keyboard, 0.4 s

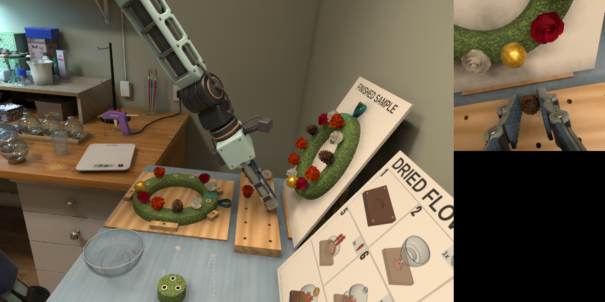R 124 371 609, 58 82 0, 0 0 -100, 25. Camera 410, 3 40 92, 100 -7 0

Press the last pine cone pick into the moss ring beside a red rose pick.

> a41 r52 w28 x6
